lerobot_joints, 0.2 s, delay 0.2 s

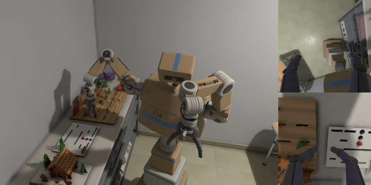R joints 31 129 -66 122 -49 14 79, 111 -585 112, 0 0 -100, 95 30 0, 32, tips 0 -25 146, 0 24 147. L joints 155 -2 -146 73 -67 76 -124, 398 187 400, 0 0 -100, 0 -100 0, 126, tips 0 75 146, 0 -74 147. Torso joints 538. Base. Camera 1103 314 1094, -76 -39 -51, -47 88 3
{"right_j1.pos": 30.9, "right_j2.pos": 128.6, "right_j3.pos": -66.3, "right_j4.pos": 121.7, "right_j5.pos": -48.7, "right_j6.pos": 14.0, "right_j7.pos": 78.6, "right_grip.pos": 25, "right_thumb_x.pos": 0.0, "right_thumb_y.pos": -24.7, "right_thumb_z.pos": 146.0, "right_index_x.pos": 0.0, "right_index_y.pos": 24.0, "right_index_z.pos": 146.8, "left_j1.pos": 155.2, "left_j2.pos": -1.7, "left_j3.pos": -145.7, "left_j4.pos": 73.1, "left_j5.pos": -67.1, "left_j6.pos": 76.2, "left_j7.pos": -124.2, "left_grip.pos": 100, "left_thumb_x.pos": 0.0, "left_thumb_y.pos": 74.6, "left_thumb_z.pos": 146.0, "left_index_x.pos": 0.0, "left_index_y.pos": -74.1, "left_index_z.pos": 146.5, "t1.pos": 538.5, "forward.pos": 0.0, "left.pos": 0.0, "turn_left.pos": 0.0}

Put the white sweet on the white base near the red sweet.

{"right_j1.pos": 37.8, "right_j2.pos": 137.5, "right_j3.pos": -89.4, "right_j4.pos": 118.5, "right_j5.pos": -39.4, "right_j6.pos": 15.4, "right_j7.pos": 60.8, "right_grip.pos": 26, "right_thumb_x.pos": 0.0, "right_thumb_y.pos": -24.7, "right_thumb_z.pos": 146.0, "right_index_x.pos": 0.0, "right_index_y.pos": 24.1, "right_index_z.pos": 146.7, "left_j1.pos": 155.1, "left_j2.pos": -1.7, "left_j3.pos": -145.7, "left_j4.pos": 73.1, "left_j5.pos": -67.0, "left_j6.pos": 76.2, "left_j7.pos": -124.2, "left_grip.pos": 100, "left_thumb_x.pos": 0.0, "left_thumb_y.pos": 74.6, "left_thumb_z.pos": 146.0, "left_index_x.pos": 0.0, "left_index_y.pos": -74.1, "left_index_z.pos": 146.5, "t1.pos": 538.5, "forward.pos": 0.0, "left.pos": 0.0, "turn_left.pos": 0.0}
